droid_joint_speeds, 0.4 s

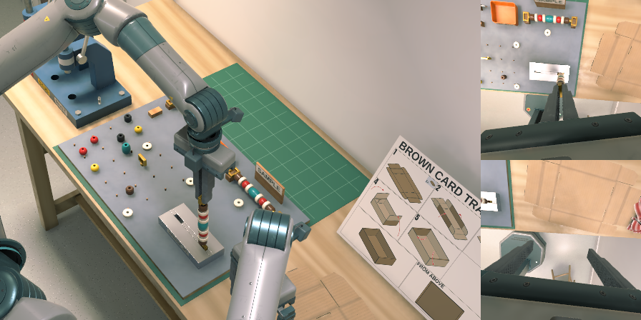R joints 111 73 -88 116 -74 107 -135, 463 -440 272, 0 0 -100, 0 -100 0, 128. L joints 119 0 -108 88 -61 75 98, 548 -109 232, 1 1 -100, 31 -95 0, 7. Torso joints 674. Base. Camera -8 -986 1480, 40 54 -74, 84 -54 5

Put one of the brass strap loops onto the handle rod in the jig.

[0.00, 0.00, 0.00, 0.00, 0.00, 0.00, 0.00, 0.00, -0.03, 0.00, -0.02, 0.02, -0.03, -0.04, 0.02, 1.00, 0.000, 0.000, 0.000, 0.000]
